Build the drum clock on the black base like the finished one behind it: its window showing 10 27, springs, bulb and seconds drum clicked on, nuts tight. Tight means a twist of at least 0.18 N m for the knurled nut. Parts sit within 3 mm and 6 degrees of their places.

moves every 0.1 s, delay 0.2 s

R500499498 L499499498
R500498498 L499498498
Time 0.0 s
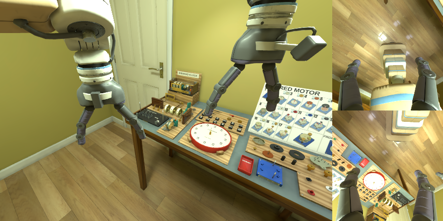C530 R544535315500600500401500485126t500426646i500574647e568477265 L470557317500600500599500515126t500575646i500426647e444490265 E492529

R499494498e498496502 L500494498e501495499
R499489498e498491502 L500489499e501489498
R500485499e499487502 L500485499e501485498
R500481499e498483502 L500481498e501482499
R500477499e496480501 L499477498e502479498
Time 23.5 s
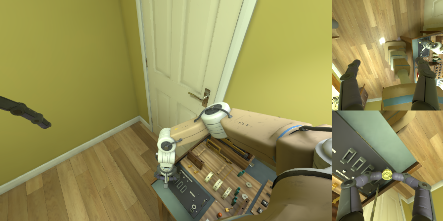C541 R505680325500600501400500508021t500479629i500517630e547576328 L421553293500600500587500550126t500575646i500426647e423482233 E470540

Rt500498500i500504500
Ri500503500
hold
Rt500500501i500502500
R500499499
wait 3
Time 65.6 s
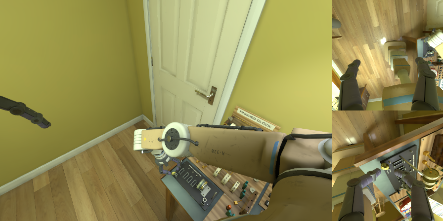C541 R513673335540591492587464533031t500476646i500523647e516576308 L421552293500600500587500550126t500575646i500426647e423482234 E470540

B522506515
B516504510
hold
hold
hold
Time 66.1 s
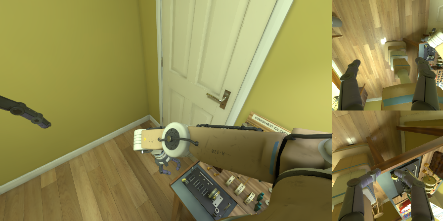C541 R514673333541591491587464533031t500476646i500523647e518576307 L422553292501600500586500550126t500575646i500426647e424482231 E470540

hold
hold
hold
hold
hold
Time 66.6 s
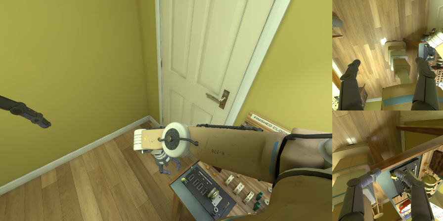C541 R513673334540591492587464533031t500476646i500523647e516576308 L421553293500600500587500550126t500575646i500426647e423482233 E470540

hold
hold
R509499494499502499500e505496508
R516500490498505499500e511495515
R524500486498507498500e518497521
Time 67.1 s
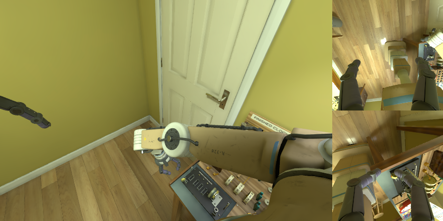C541 R514673333541591491587464532031t500476646i500523647e517576310 L421553293500600500587500550126t500575646i500426647e423482233 E470540

R528500483497508497500e522498521
R525500484497507497500e519498517
R519500487498505498500
R510499492499503499500
hold
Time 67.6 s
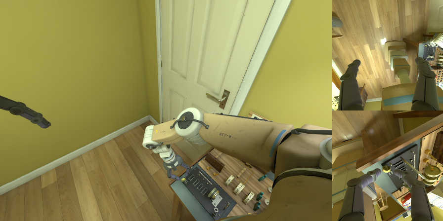C541 R525675326543589482589461523031t500476646i500523647e527573320 L421552293500600500587500550126t500575646i500426647e423482233 E470540

hold
R501498498
hold
hold
R501502498
R500506498499500499500
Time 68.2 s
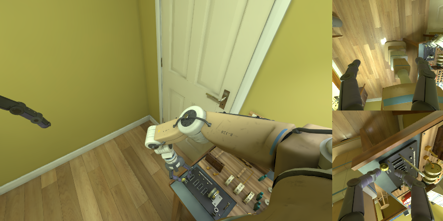C541 R526675326543588481589461522031t500476646i500523647e528574320 L421552293500600500587500550126t500575646i500426647e423482233 E470540

R500508498
R500506498
R501504498
R502503499501500501500
hold
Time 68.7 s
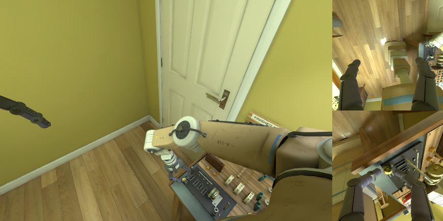C541 R526679326544588480589461523031t500476646i500523647e524579314 L421552293500600500587500550126t500575646i500426647e423482233 E470540

R502500499
hold
hold
R503498498500500500500
Rt500505500i500495500
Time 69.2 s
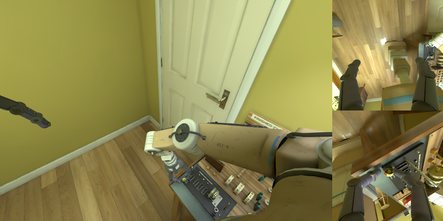C541 R526680326543588481589461523030t500476646i500523647e524579313 L421552293500600500587500550126t500575646i500426647e423482233 E470540

hold
Rt500505500i500495500
R501498498t500505500i500495500
Rt500505500i500499500
Rt500503499i500494498
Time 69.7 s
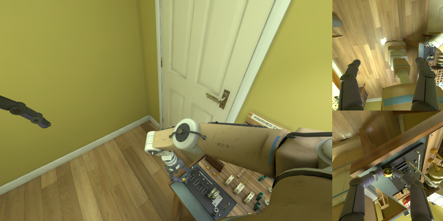C541 R526680326543588480589461522020t500482646i500519647e524579313 L421552293500600500587500550126t500575646i500426647e423482233 E470540

Rt500507497i500485494
Rt500513494i500476490
Rt500514494i500477490
Rt500515494i500477490
hold
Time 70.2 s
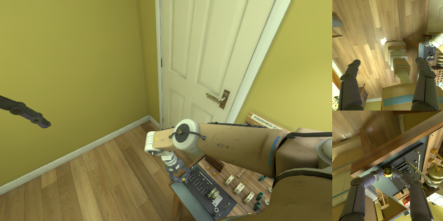C541 R526680326543588481589461523017t500483646i500517646e524579313 L421552293500600500587500550126t500575646i500426647e423482233 E470540

hold
hold
R502497498
R503497498
R503497498
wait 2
R503488497
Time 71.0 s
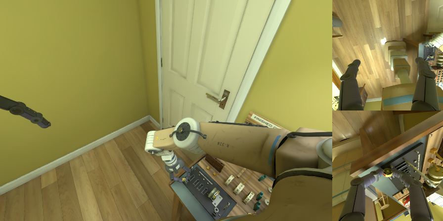C541 R526680326543588481589461523017t500483646i500517646e524579314 L421552293500600500587500550126t500575646i500426647e423482233 E470540

R505478496499499500500
R510475494497496503500
R518479489495492507500
R530488481492486512500
R540499474489481516500
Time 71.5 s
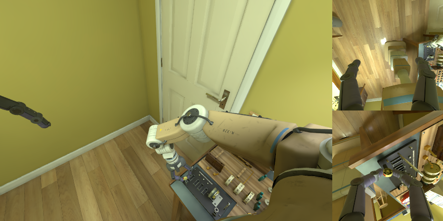C541 R529672325542589481589464527017t500483646i500517646e537570327 L421552293500600500587500550126t500575646i500426647e423482233 E470540

R543504472488480517500
R540505473490480517500
R527508480493486512500
R515511488496493506500
R505507495498497502500
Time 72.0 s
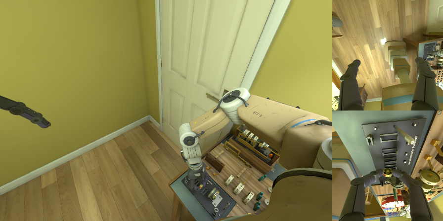C541 R548673312523594476580496560017t500483646i500517646e568566334 L421552293500600500587500550126t500575646i500426647e422482233 E470540

R501502498
hold
hold
hold
hold
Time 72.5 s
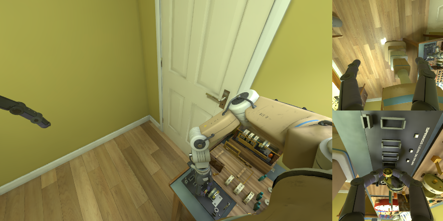C541 R551676311521594474577500563017t500483646i500517646e570568333 L421552293500600500587500550126t500575646i500426647e423482233 E470540

R499498499
R498499499
R498499499
hold
hold
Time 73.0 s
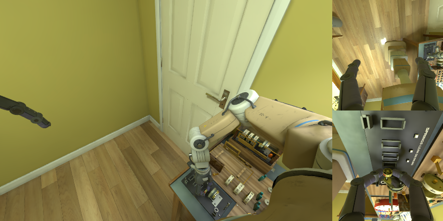C541 R550676311521594474577500563017t500483646i500517646e569568333 L421552293500600500587500550126t500575646i500426647e423482233 E470540

R500496498502500502500
R499493497503500503500
R500493497
R501495497
R501497497
hold
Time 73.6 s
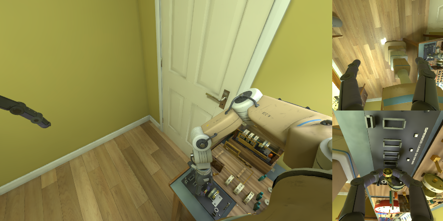C541 R550674310518595477577501563017t500483646i500517646e572566334 L421552293500600500587500550126t500575646i500426647e423482233 E470540

hold
R501499498500499499500
hold
R501499498
hold
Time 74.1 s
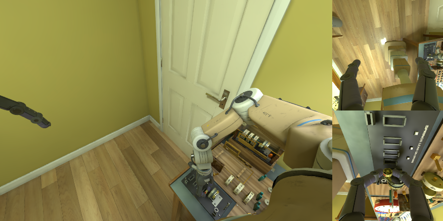C541 R551674310519595477577500564017t500483646i500517646e571567334 L421552293500600500587500550126t500575646i500426647e423482233 E470540

hold
hold
R499498499500501500500t500515493i500478491
R500498498
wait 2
R500498498
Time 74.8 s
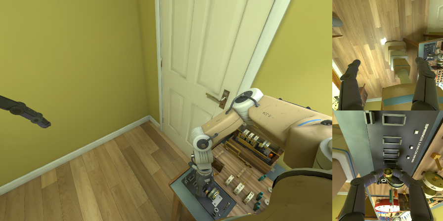C541 R551674309519595476577500563017t500484645i500517647e572567334 L421552293500600500587500550126t500575646i500426647e423482233 E470540

hold
hold
R500499498
hold
hold
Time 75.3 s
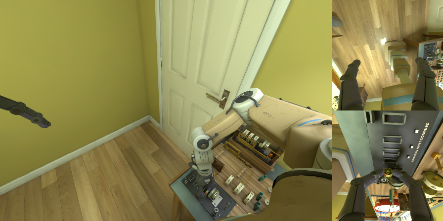C541 R551674309519595476577500563017t500484645i500517647e572567334 L421552293500600500587500550126t500575646i500426647e423482233 E470540

R500498497
hold
hold
hold
hold
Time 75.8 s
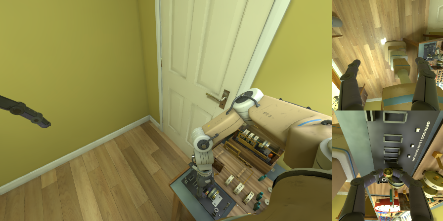C541 R551674309519595476577500563017t500484645i500517647e572567334 L421552293500600500587500550126t500575646i500426647e423482233 E470540

hold
hold
hold
R500499498
R501499497
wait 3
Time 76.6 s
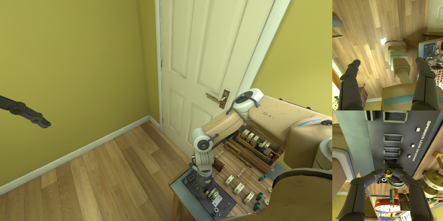C541 R551674308519595476577500563017t500484645i500517647e572567334 L421552293500600500587500550126t500575646i500426647e423482233 E470540

Rt500507498i500488496
Rt500501500i500499500
Rt500498500i500502500
Rt500496500i500504500
Rt500494500i500505500
Rt500494500i500505499
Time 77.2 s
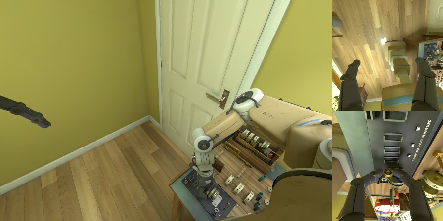C541 R551674308519595476577500563022t500481646i500520647e572567334 L421552293500600500587500550126t500575646i500426647e423482233 E470540

Rt500497500i500505499
hold
Ri500502500
Ri500499500
hold
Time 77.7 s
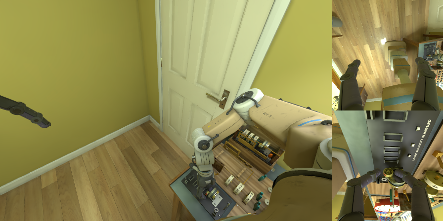C541 R551674308519595476577500563031t500476646i500524646e572567334 L421552293500600500587500550126t500575646i500426647e423482233 E470540

Ri500498501
Ri500499501
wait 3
R500486499
R500472499501502500500
R500466498503508499500
R501469497505515498500t500494500i500506499
R502480496508526498500t500490500i500510499
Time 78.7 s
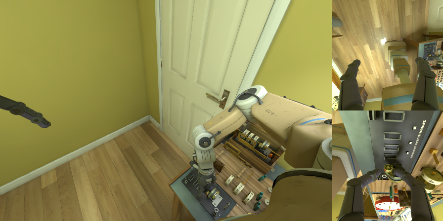C541 R552667308518596477579499561031t500476646i500524647e576561335 L421552293500600500587500550126t500575646i500426647e423482233 E470540

R503492496511536498500i500509500
R504499496513543498500
R503502496513545499500e515502495
R503503495512545500500
R503503495511546501500
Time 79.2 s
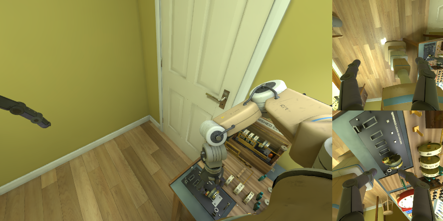C541 R553661307510599487599490505050t500466646i500533647e586560333 L421552293500600500587500550126t500575646i500426647e422482233 E470540

R504503495509542503500
R503504496507536504500
R502509497504524503500
R501514498503513501500
R500509499502505500500
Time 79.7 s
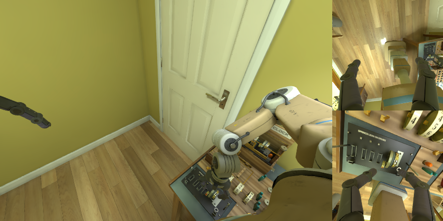C541 R554665306501600499574499433050t500466646i500533647e594564328 L421553293500600500587500550126t500575646i500426647e422482233 E470540

hold
R500499498
R500499498
R500500499
R499505499
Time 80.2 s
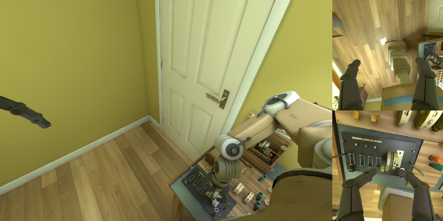C541 R555668306501600500571500429050t500466646i500533647e594565328 L421553293500600500587500550126t500575646i500426647e422482233 E470540

R499510498
R500513498499499501500
R500513498
R500508499500500500500
hold
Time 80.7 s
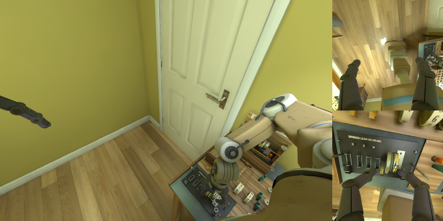C541 R555673306500600499571500430050t500466646i500533647e594568327 L421553293500600500587500550126t500575646i500426647e422482233 E470540

hold
Rt500505500i500495500
hold
Rt500505500i500495500
Rt500505500i500495500
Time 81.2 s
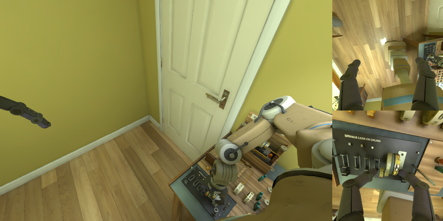C541 R554674306500600500571500430044t500470646i500530647e593569327 L421553293500600500587500550126t500575646i500426647e422482233 E470540

Rt500505500i500495500
Rt500505500i500495500
Rt500505500i500500499
Rt500500501i500499500
Rt500509497i500483495
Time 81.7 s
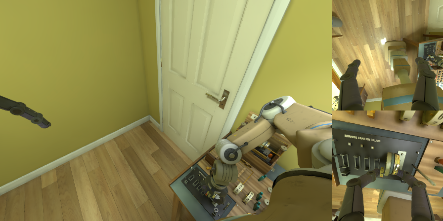C541 R554674306500600500571500430033t500476646i500526647e593569327 L421553293500600500587500550126t500575646i500426647e422482233 E470540

Rt500523490i500463483
Rt500536479i500449466
Ri500450467
Rt500537477i500447462
Rt500536479
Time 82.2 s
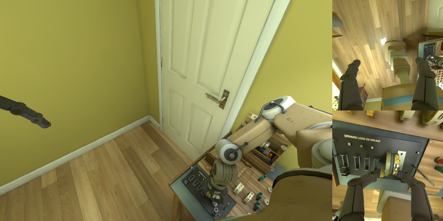C541 R554674306500600500571500430026t500480644i500523646e593569327 L421553293500600500587500550126t500575646i500426647e422482233 E470540

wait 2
Rt500519492i500468486
Rt500500499i500499500
Rt500498500i500502500
Rt500497500i500504500
Rt500494501i500506500
Rt500492501i500506500
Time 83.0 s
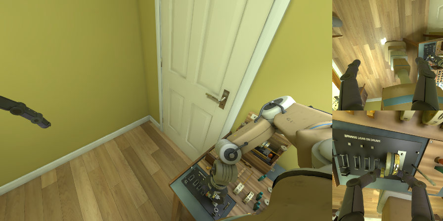C541 R554674306500600500571500430032t500477644i500526646e593569327 L421553293500600500587500550126t500575646i500426647e422482233 E470540

hold
hold
Rt500499501i500500501
hold
hold
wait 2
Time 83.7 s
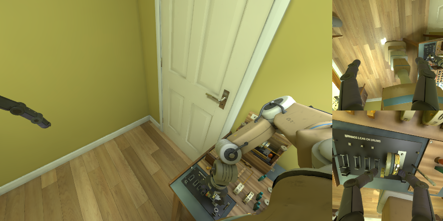C541 R554674306500600500571500430045t500469646i500531647e593569327 L421553293500600500587500550126t500575646i500426647e422482233 E470540

R500486498
R501473498t500499500
R504461496e508477505
R510457492500501500500t500506500i500494500
R522467483500503500500t500505500
R535484474500505499500t500506500i500494500
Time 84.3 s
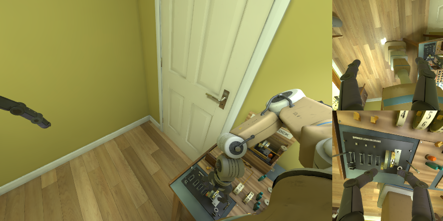C541 R557660304499600500571500429043t500470646i500530647e598560327 L421553293500600500587500550126t500575646i500426647e422482233 E470540

R545496466500506500500
R548504463499506500500t500509497i500487496
R544515467500505500500t500503500i500497500
R533524476501504500500t500511497i500484495
R522527487t500498501i500503501
